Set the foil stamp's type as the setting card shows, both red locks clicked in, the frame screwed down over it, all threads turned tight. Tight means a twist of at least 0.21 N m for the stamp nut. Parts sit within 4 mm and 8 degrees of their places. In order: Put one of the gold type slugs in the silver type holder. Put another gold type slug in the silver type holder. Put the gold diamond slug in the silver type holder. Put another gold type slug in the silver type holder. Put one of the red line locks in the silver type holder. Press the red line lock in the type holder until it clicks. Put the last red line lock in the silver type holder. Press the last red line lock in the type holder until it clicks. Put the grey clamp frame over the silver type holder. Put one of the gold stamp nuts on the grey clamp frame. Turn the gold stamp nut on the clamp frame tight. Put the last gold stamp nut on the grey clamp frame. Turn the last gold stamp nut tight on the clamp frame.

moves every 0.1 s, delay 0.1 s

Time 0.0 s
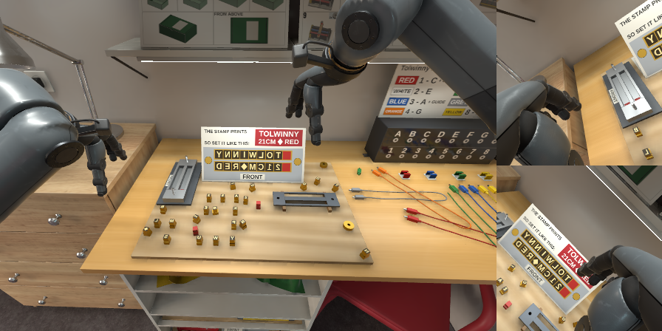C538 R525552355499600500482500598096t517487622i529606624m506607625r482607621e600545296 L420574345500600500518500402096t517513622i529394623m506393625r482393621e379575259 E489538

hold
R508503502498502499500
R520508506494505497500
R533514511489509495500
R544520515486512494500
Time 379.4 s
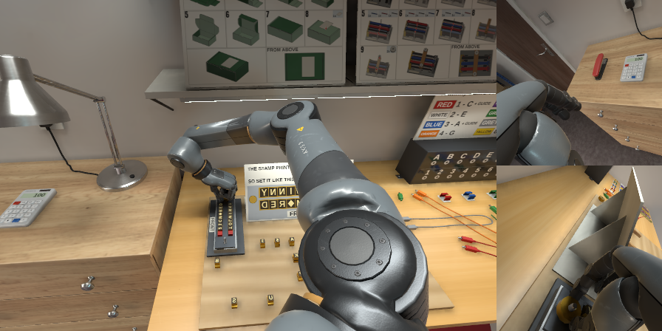C538 R477637386500600499600500502004t511533622i525563624m506544564r487541557e520551349 L362543269500600500577500436096t517513622i529394623m506393625r482393621e381549180 E449538

hold
Rt516529487r500501499
hold
hold
Rt509515496i499483494
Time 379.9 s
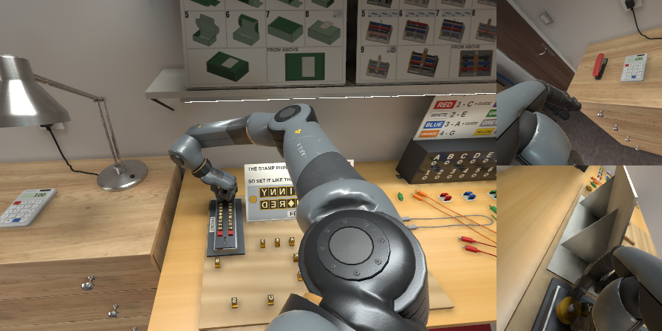C538 R477637386500600499600500491004t510534621i525563624m506545563r486543556e519553349 L362543269500600500577500436096t517513622i529394623m506393625r482393621e381549180 E449538

Rt499500500i500499500r500499501
Rt500499500i500501500
Rt501499500i500501500
Rt502498500i500501500
Rt502497500i500501500
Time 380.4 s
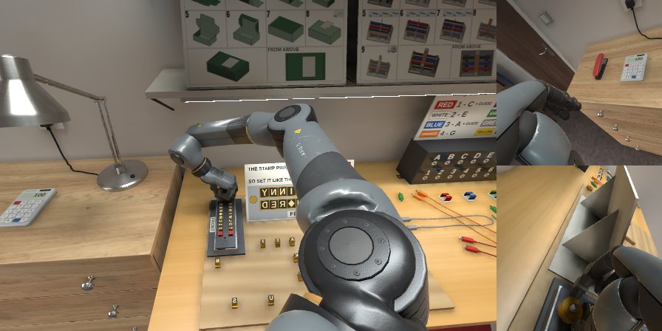C538 R477637387499600500600501491008t508531621i525567625m506545563r487542557e519552348 L362543269500600500577500436096t517513622i529394623m506393625r482393621e381549180 E449538

R499500501500500500500t505490501i501506500m500499504r500499503
Rt507489501i501508499m500500506r500499505
R500500500t507492502m500501507r500498506
Rt504497501i500501500m500500506r500499506
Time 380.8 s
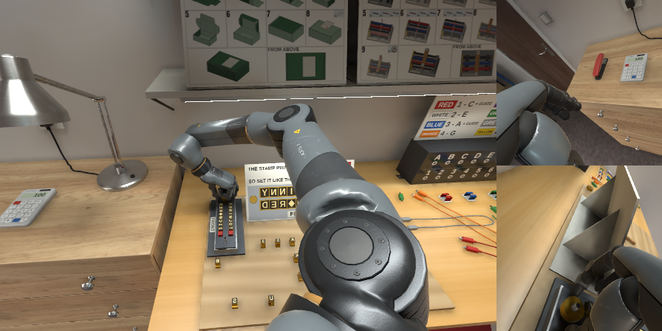C538 R477637387499600500600501491021t514521623i526573624m506544568r487541560e519552348 L362543269500600500577500436096t517513622i529394623m506393625r482393621e381549180 E449538

R501499499500492500500i500498501m500499505r500500505
R501497499500479500500m500499504
R501497500500469500500
R502501500500466500500
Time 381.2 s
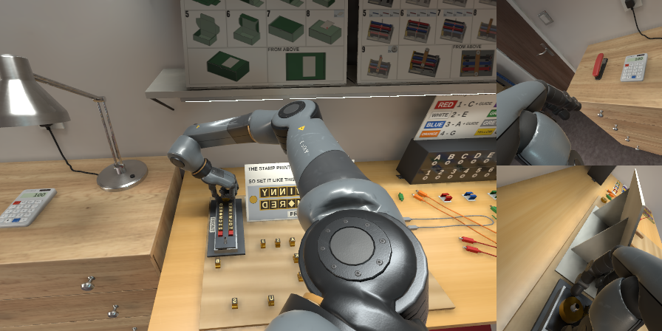C538 R477636387499600499599501512022t516520623i526573625m506544574r487541566e521551348 L362543269500600500577500436096t517513622i529394623m506393625r482393621e381549180 E449538

R502503499500473500500
R500501499500487500500
hold
hold
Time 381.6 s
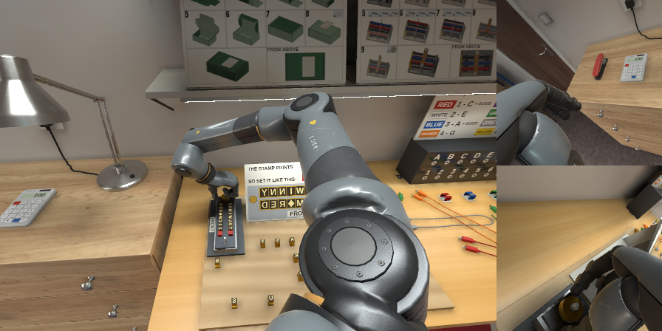C538 R477637387500600499591501542021t516520623i526572625m506544575r487541566e526547348 L362543269500600500577500436096t517513622i529394623m506393625r482393621e381549180 E449538

hold
Rt500504500i499494499
R501500500
Rt500504500i499494500
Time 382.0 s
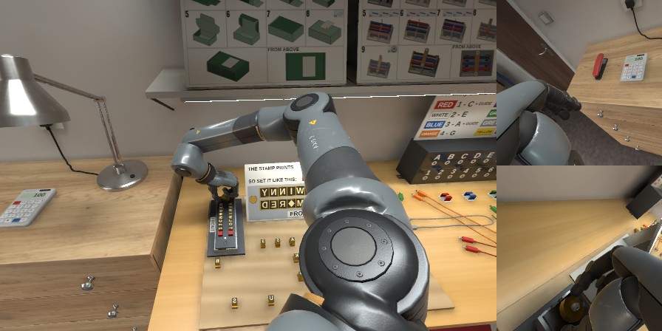C538 R477637387500600499591501542018t516522623i526570625m506544575r487541566e526547348 L362543269500600500577500436096t517513622i529394623m506393625r482393621e381549180 E449538

Rt500504500i500501500
hold
Rt500504500
Rt500504500
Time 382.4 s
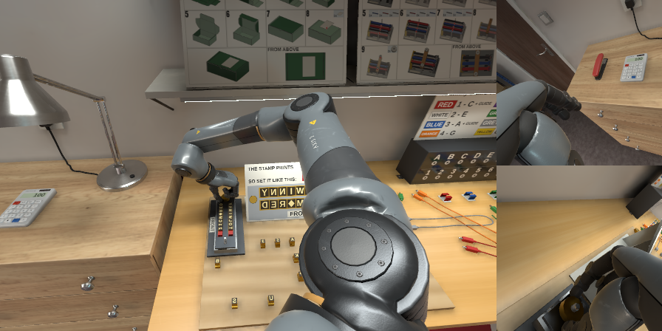C538 R477637387500600499591501542014t516526623i526569625m506544575r487541566e526547348 L362543269500600500577500436096t517513622i529394623m506393625r482393621e381549180 E449538

hold
R500500500500506500500t501505499i500494499
R500500500500516500500t502513496i499485496m500500497r500500497
R499500500500523500500t502515496i499484496
R499499500500525500500t503516496i499485496m500500497r500500497
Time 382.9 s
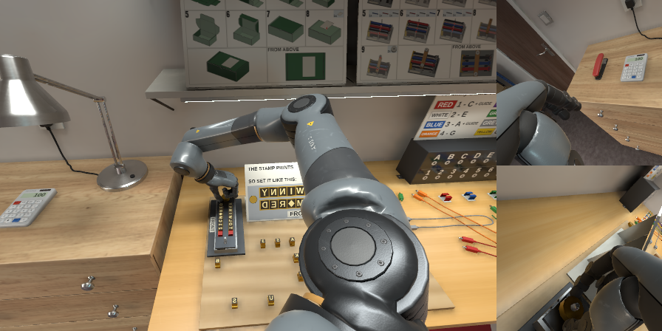C538 R477637387500600499595501531011t516528623i525568624m506544574r487541566e524548348 L362543269500600500577500436096t517513622i529394623m506393625r482393621e381549180 E449538

R499499500500519500500t504517495i499484495m500500497r500500497
R499499500500509500500t506521493i499481493m500500497r500500497
R500499500t507522492i499479492m500500497r500500497
Rt507524491i498477491m500500497r500500497
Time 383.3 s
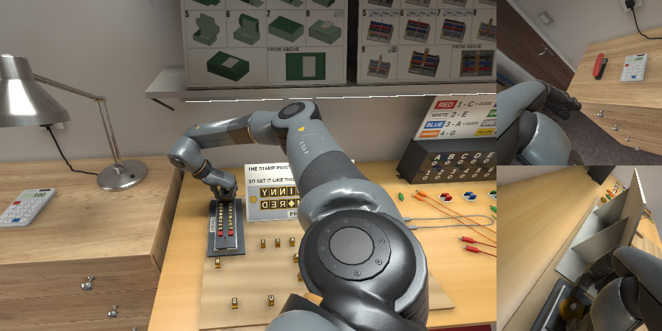C538 R477637387500600499600500505009t513530623i525566624m506544570r487541562e521551348 L362543269500600500577500436096t517513622i529394623m506393625r482393621e381549180 E449538

Rt508527490i498474490m500500497
Rt509530488i498471487m500500497r500501497
Rt510532487i498470486m500500497
R500499501t510533486i497469486
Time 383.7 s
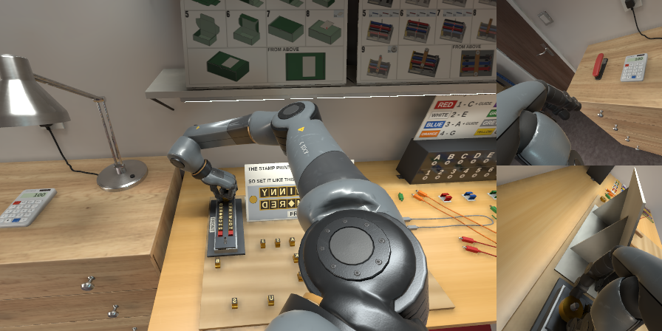C538 R477637387500600499600500505008t513530623i525565624m506544566r487541558e521551348 L362543269500600500577500436096t517513622i529394623m506393625r482393621e381549180 E449538

Rm500501498r500501499
hold
hold
R499499501500512500500
R498499501500522500500t512532485
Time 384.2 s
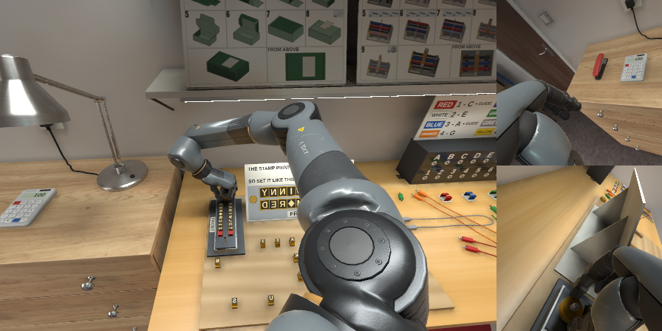C538 R477637387500600499600500505008t512531623i525565624m506545563r486542556e521551348 L362543269500600500577500436096t517513622i529394623m506393625r482393621e381549180 E449538

R499499501500516500500
hold
R500499500t513529488i498472487
Rt513530488i497470486
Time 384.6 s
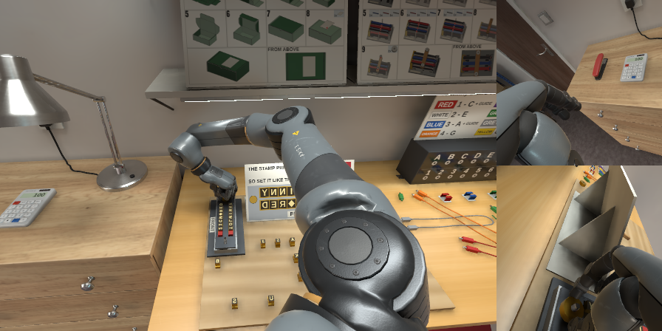C538 R477637387500600499599500484007t511531622i525565624m506545563r486542556e518554348 L362543269500600500577500436096t517513622i529394623m506393625r482393621e381549179 E449538

R500499500500502501500t513532486i497469485
R500499500500510501500
R499499500500519500500
R499499500500522500500
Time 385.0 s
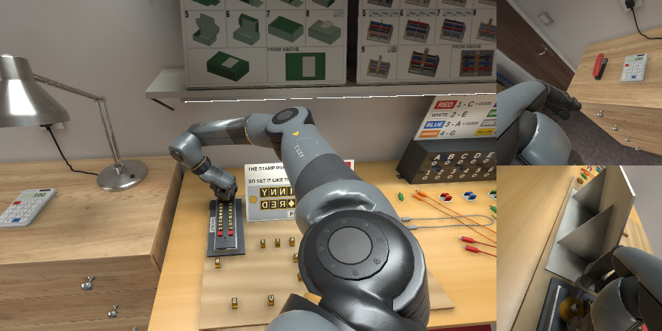C538 R477637387499600499598501478007t513531622i525565624m506545563r486542556e518554348 L362543269500600500577500436096t517513622i529394623m506393625r482393621e381549180 E449538

R499499499500520500500
R499499499500513500500t515532486
hold
hold
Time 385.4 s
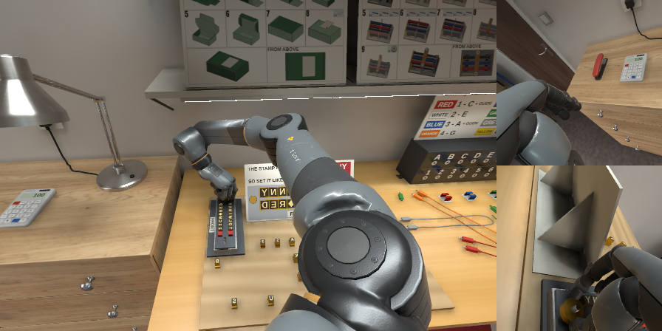C538 R477637387500600500588500453007t510532622i525565624m506545563r486542556e515557347 L362543269500600500577500436096t517513622i529394623m506393625r482393621e381549179 E449538

hold
R501500504501508500500
R502504507501514500500t504521490i498473487
R502506507500511500500
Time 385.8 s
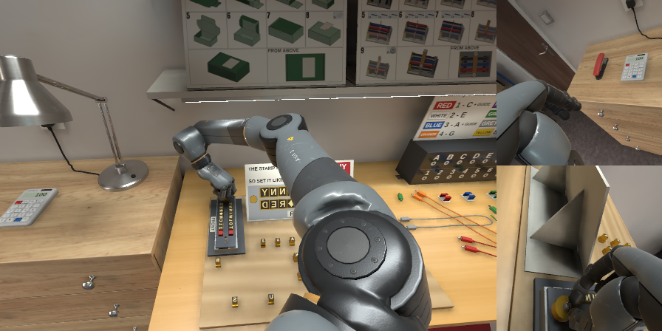C538 R476636387499600500586501448000t517540620i525560623m506545563r486542556e515558349 L362543269500600501577500436096t517513622i529394623m506393625r482393621e381549181 E449538

hold
hold
Rt506520491
Rt505512495i499484493m500499503r500499502
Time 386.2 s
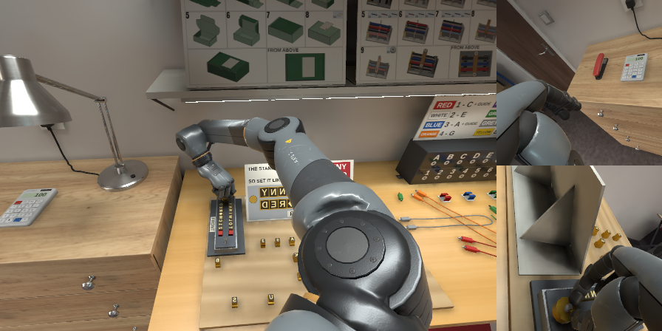C538 R476636387499600499580500440000t514540620i525559623m506545563r486542556e514559348 L362543269500600501577500436096t517513622i529394623m506393625r482393621e381549181 E449538

Rt503494502i500500499m500498507r500498506
R502505506t502481503i501511502m500499507r500499507
Rt502478503i501514502m500500506r500500507
Rt503478503i501515503m500501506r500500505
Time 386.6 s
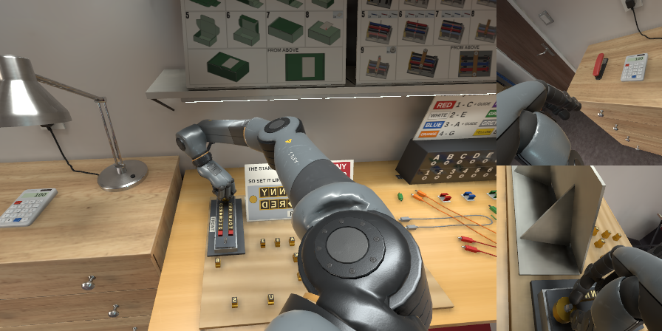C538 R476636387499600500580500440000t515537621i525561623m506543569r487541561e514559348 L362543269500600501577500436096t517513622i529394623m506393625r482393621e381549181 E449538

Rt502489501i501511502
Rt501498500i500502500
R500499498500497500500t500503500i500498500
R501497498500482500500i500496500
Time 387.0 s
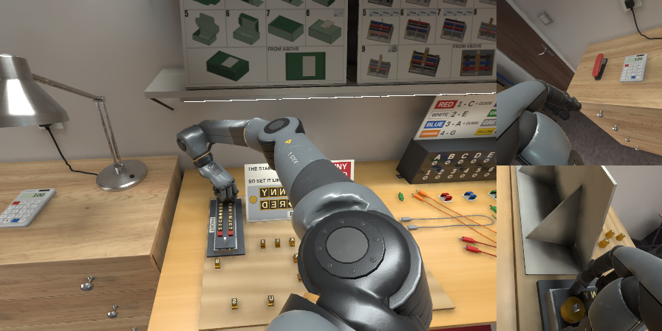C538 R476637387499600500580500440026t517517624i526576625m506544575r487541566e514559347 L362543269500600500577500436096t517513622i529394623m506393625r482393621e381549179 E449538

R501496499501465500500e509481503
R502497500501453500500
R502499500500449500500
R502502500500451500500
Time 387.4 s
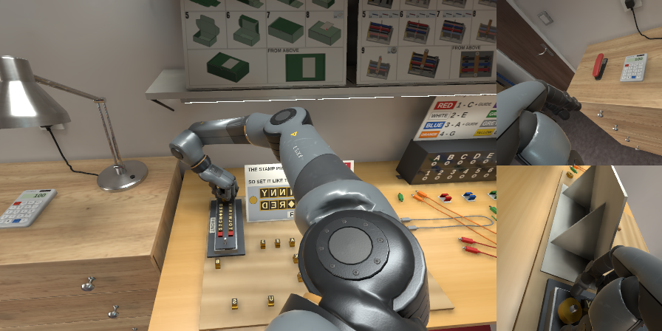C538 R477637387499600500599501483021t517520624i526572625m506544575r487541566e518553348 L362544269500600500577500436096t517513622i529394623m506393625r482393621e381550179 E449538

R501503500500458500500
R501502500500475499500
R500500500
hold
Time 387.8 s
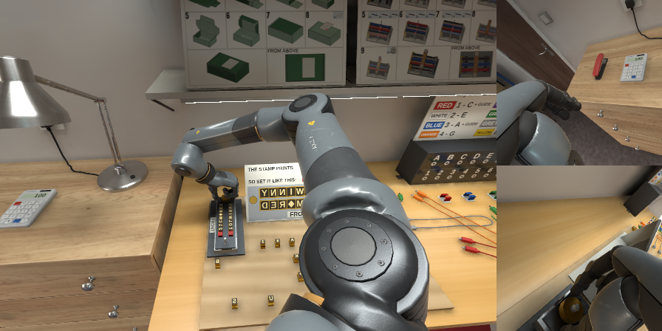C538 R477637387500600500591500542021t517520624i526572625m506544575r487541566e526547348 L362544269500600500577500436096t517513622i529394623m506393625r482393621e381550180 E449538

hold
hold
hold
R501501499
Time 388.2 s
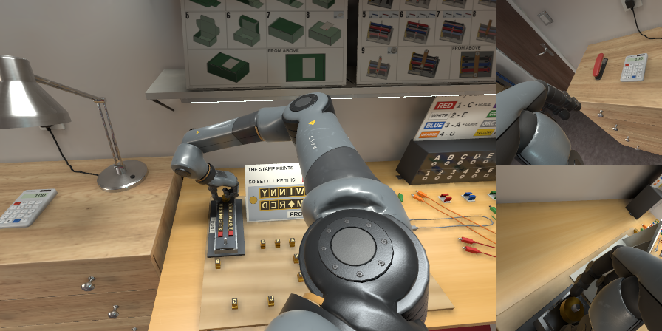C538 R477637387500600500591500542021t517520624i526572625m506544575r487541566e526547348 L362544269500600500577500436096t517513622i529394623m506393625r482393621e381550179 E449538

hold
hold
hold
Rt500504500i500493500
hold
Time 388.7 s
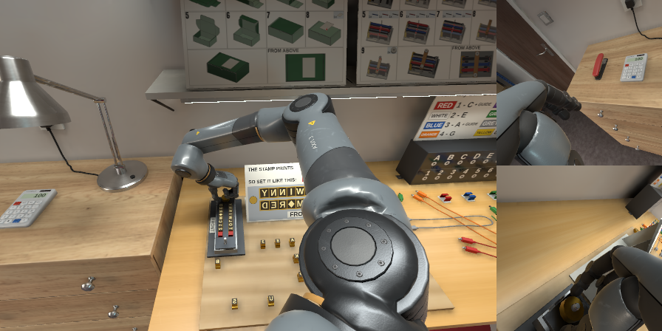C538 R477638387500600500591500542021t517520624i526572625m506544575r487541566e526547348 L362544269500600500577500436096t517513622i529394623m506393625r482393621e381550179 E449538

Rt500504500i500493500
Rt500504500i500498499
Rt500504500i500499499
Rt500505500
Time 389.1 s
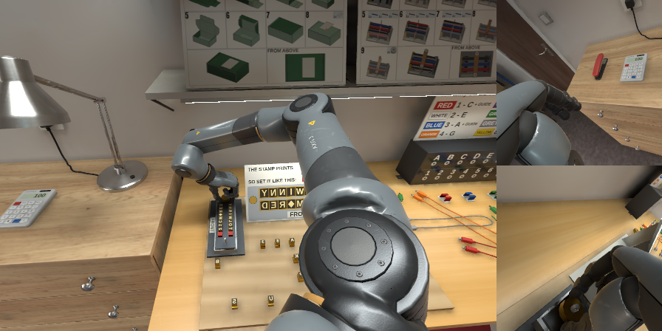C538 R477638387500600500591500542015t517524624i525567626m506544575r487541566e526547348 L362544269500600500577500436096t517513622i529394623m506393625r482393621e381550179 E449538

R499500499500505500500t500506499i499490498m500500499
R500500500500516500500t501516495i498478493m500500497r500500498
R499500500500523500500t503527490i497468487r500500497
R498499499500525500500t505530488i497467485m500500497
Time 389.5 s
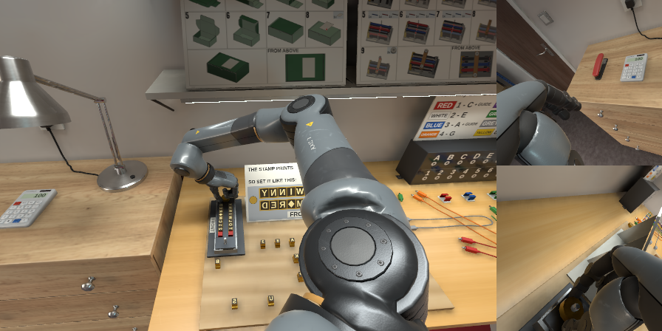C538 R477638387500600500595500531012t516527624i525566625m506544574r487541566e524548348 L362544269500600500577500436096t517513622i529394623m506393625r482393621e381550179 E449538

R498499498500519500500t507531488i497467484m500500497r500500497
R499499499500509500500t508532487i497466483m500500497r500500497
Rt509531487m500500497 L500500499
Rm500500497r500500497
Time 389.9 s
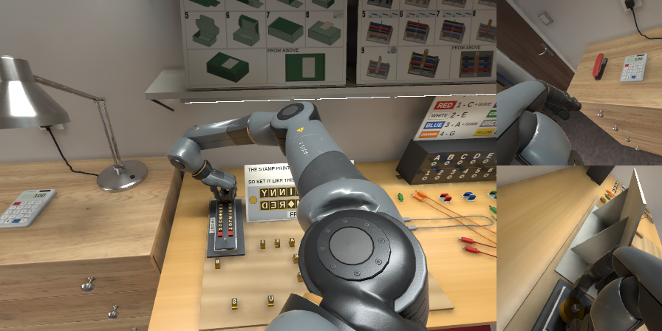C538 R477638387500600500600500505009t513529623i525564625m506544570r487541562e520552348 L362544269500600500577500436096t517513622i529394623m506393625r482393621e381550179 E449538

Rm500500497
R499499499500505501500t510525491i498473487m500500497r500501497
R499499499500514501500t509517495i498479492m500500497r500501497
R498499500500520500500t508515496i498482493m500500497
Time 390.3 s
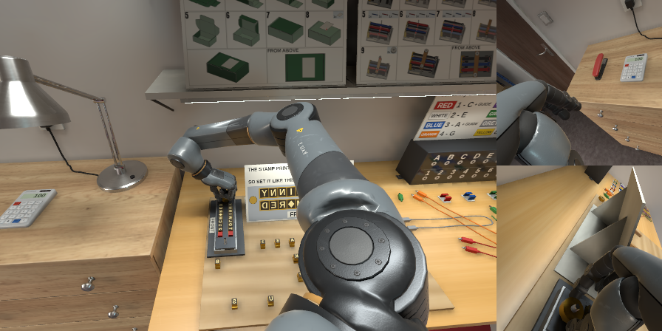C538 R477638387500600500600500501009t513529623i525564625m506544566r487541559e520552348 L362544269500600500577500436096t517513622i529394623m506393625r482393621e381550179 E449538

R498499500500521500500t508518494i498478491r500501498
R498500499500517500500t508522492i498475489m500501498
Rt509525491i498472487m500501499
Rt509528489i497469485
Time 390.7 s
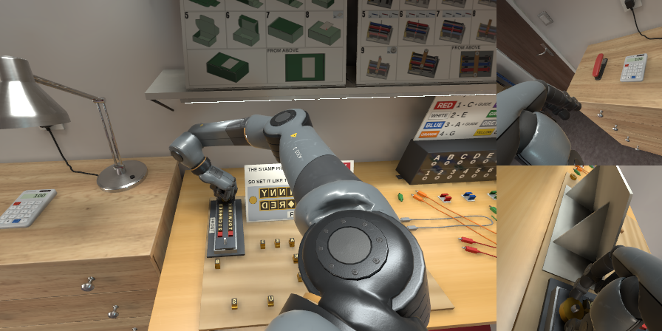C538 R477638387500600500596500474009t514529623i525564625m506545563r486542556e517555348 L362544269500600500577500436096t517513622i529394623m506393625r482393621e381550179 E449538

Rt510532487i497466483
hold
R498499499500506501500t511531487
R498499499500515501500
R498499499500521500500
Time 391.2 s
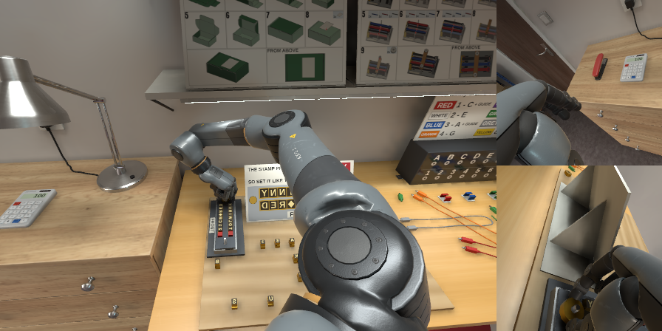C538 R477638387500600500595500469009t513529622i525564625m506545563r486543556e516556348 L362544269500600500577500436096t517513622i529394623m506393625r482393621e381550179 E449538

R497499498500522500500
R497499498500517501500t516532487
R497499498499509501500
hold
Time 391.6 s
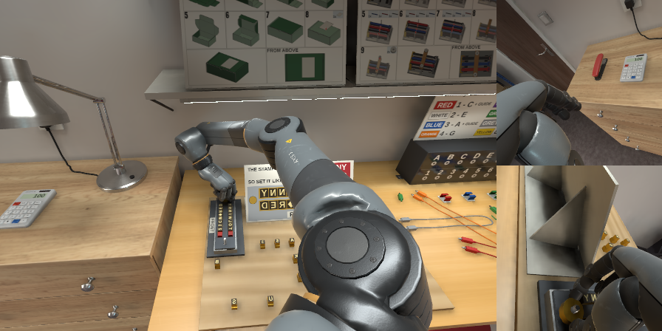C538 R476638386499600499583500444007t512531622i525563625m506545563r486543556e514559347 L362544269500600500577500436096t517513622i529394623m506393625r482393621e381550179 E449538

Rt511529487i497466482
hold
R502500505t505515495i498482493 L501500503
Rt501500500i500499500
